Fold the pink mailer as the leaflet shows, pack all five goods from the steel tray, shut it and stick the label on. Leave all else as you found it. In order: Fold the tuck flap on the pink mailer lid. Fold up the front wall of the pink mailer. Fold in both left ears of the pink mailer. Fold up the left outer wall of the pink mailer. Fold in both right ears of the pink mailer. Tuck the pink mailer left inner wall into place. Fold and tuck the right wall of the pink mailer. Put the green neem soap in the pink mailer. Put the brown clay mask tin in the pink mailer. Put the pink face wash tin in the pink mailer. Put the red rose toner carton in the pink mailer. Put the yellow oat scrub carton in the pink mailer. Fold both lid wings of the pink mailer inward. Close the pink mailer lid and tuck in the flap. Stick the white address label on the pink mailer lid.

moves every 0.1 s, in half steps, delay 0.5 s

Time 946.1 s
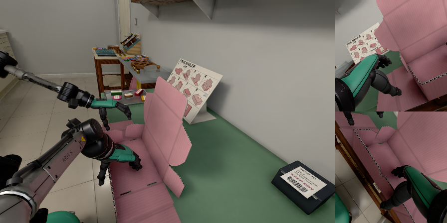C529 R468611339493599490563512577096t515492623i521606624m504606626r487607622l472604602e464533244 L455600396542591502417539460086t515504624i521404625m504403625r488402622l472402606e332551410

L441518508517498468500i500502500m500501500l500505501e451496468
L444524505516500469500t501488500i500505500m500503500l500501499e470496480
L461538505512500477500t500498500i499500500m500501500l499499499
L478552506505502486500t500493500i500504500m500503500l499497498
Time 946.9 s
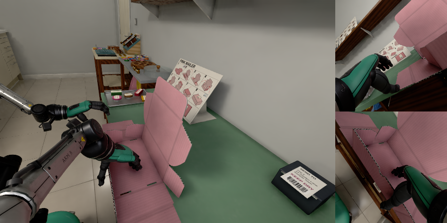C529 R468611339493599490563512576096t515492623i521606624m504607625r487607622l472604602e464533244 L432603403569564533442577472059t515490625i521417625m504416625r488416622l473417611e312551399

L540470517496500499500
Rt500501500 L532446511490500497500
Rm500503501 L520428503480500493500
L514424495470500490500
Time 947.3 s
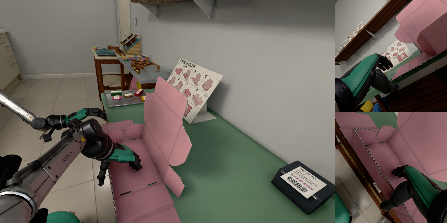C529 R468611339493599490563512576096t515492623i521606624m504607625r487607622l472604602e464533244 L432613406573558535447581475057t515489624i521417625m504417625r488416622l473417611e317556397

L512428487465502486500
L514434481465502486500t500498499
L518442473465500486500t500497499
L521448466464500485500
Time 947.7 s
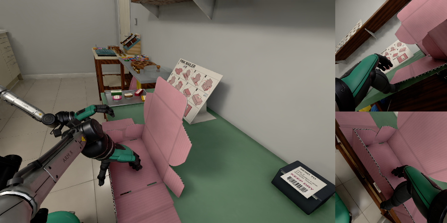C529 R468611339493599490563512576096t515492623i521606624m504607625r487607622l472604602e464533244 L438607409574559533448581472059t515491625i521417625m504416625r488416622l473417611e318555398

L525454456464500485500
L529466452465500486500
Rt501500500 L524496465466502485500t502498501
Rm500502501 L518526486468500486500
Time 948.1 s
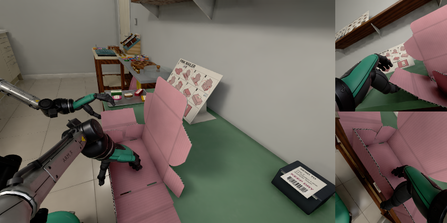C529 R468611339493599490563512576096t516492623i521606624m504607625r487607622l472604602e464533244 L441591406580558518455576453060t515492624i521417625m504416625r488416622l473417611e315551401

L507550508477500490500
L499562522485500494500t502501500
Rt499500500 L496568522t501502500e513506502
L500566510500500500500t501503500
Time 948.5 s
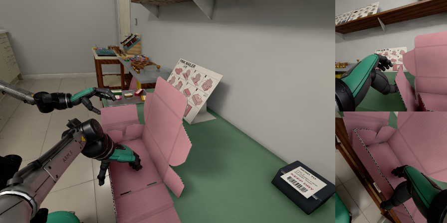C529 R468611339493599490563512576096t516492623i521606624m504607625r487607622l472604602e464533244 L446581396586551503463566434058t514490624i521417625m504416625r488416622l473417611e315555397

L508552493509500504500
L516532479517500510500t501503500
L520506477526500515500
L520490480532500517500t500502500
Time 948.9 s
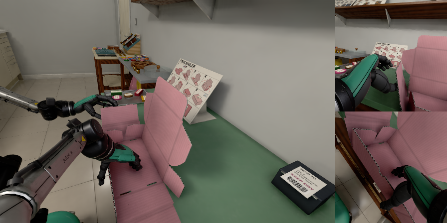C529 R468611339493599490563512576096t517492623i521606624m504606625r487607622l472604602e464533244 L447589396590543494468556423055t515487624i521417625m504416625r488416622l473417611e317558393

L522482481535500516500
L523482480535500516500
L524486478535506514500
L525488476533512510500
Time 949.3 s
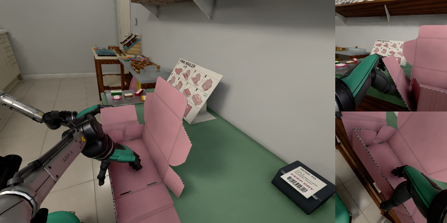C529 R468611339493599490563512576096t516492623i521606624m504606625r487607622l472604602e464533244 L449600394588547498466561428058t516490624i521417625m504416625r488416622l473417611e321562390

L526490475531516508500
Rm500502502 L528492473531520508500t500499500
Rt499501500 L524494478528524509500
L521496486524526508500
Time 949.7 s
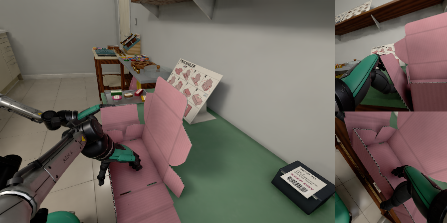C529 R468611339493599490563512576096t516492623i521606624m504607625r487607622l472604602e464533244 L452597390582556512458573446060t515491624i521417625m504416625r488416622l473417611e323564387

L519498492522530507500
L516502495521532508500
L515504496522530511500i501498500
L515504494523528512500
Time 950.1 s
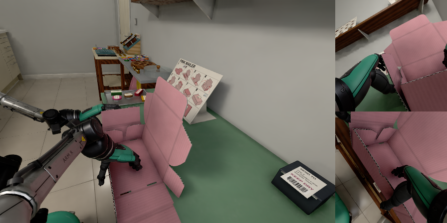C529 R468611339493599490563512576096t516492623i521606624m504607625r487607622l472604602e464533244 L457595385580558515448579468059t515491624i521417625m504416625r488416622l473417611e326565389

L516504492525526514500
L516506492526524515500i502498500
Rm500503500 L516504492528522513500i502498501
L516504492528522513500
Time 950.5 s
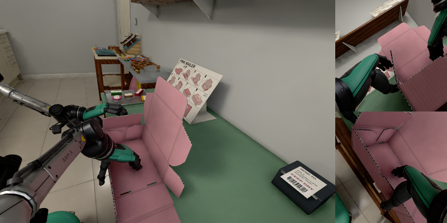C529 R468611339493599490563512576096t515492623i521606624m504606626r487607622l472604602e464533244 L460594383579560509440580494058t515490624i520418625m504416625r488416622l473417611e329561398

L516508495532518511500
L514510498536516509500t500499500
L512512497534514508500t500496500m500501500l499497498
L512512497535514506500t500492500i500502500m500502500l499497498
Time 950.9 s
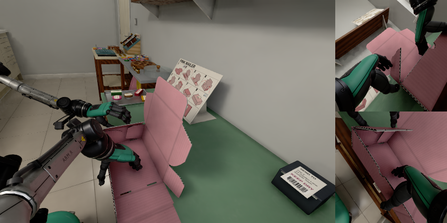C529 R468611339493599490563512576096t515492623i521606624m504606626r487607622l472604602e464533244 L463595381574567507433571524059t515490624i520416625m504416625r488416622l473417611e333557405

L514514495535514506500t500488499i500505499m500503500l499497498
Rt500500501m500502502 L511512496532512507500t500503500i500502499m500499500
L510508497521508506500
Lt500506500m500498500
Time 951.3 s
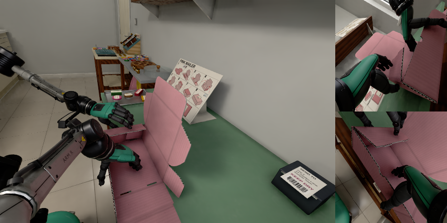C529 R468611339493599490563512576096t515492623i521606624m504607625r487607622l472604602e464533244 L465596380570570513433559546060t515490624i521415626m504416625r488416622l473417611e341549415

Rt501501500
Lt500501500i502500501
Rm501501501
L503504502500500500500t500499500i502500501
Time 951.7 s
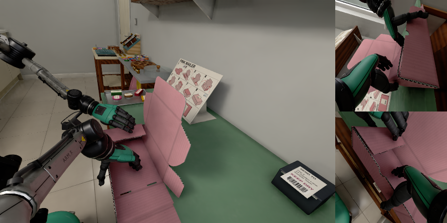C529 R468611339493599490563512576096t515492623i521606624m504607625r487607622l472604602e464533244 L467597379569568524437541565052t515485624i520417625m504418625r488416622l473417611e349541421

hold
hold
Rt499500500m500502501
hold
